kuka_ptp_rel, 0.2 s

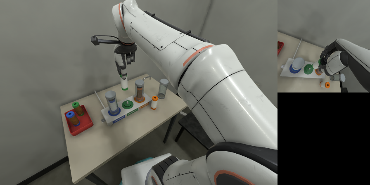R joints -9 -16 99 -26 73 -10, 525 78 302, -2 0 -100, 100 0 -2, 30, tips 21 40 176, 34 91 178, 9 92 178, -15 61 79, -31 60 72. Torso joints 315. Camera 21 133 609, 72 -21 -67, -28 -96 0

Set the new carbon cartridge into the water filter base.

PTP_REL {A1 3.49, A2 -0.19, A3 6.36, A4 8.98, A5 -7.64, A6 -8.12}
GRIP(15.3)
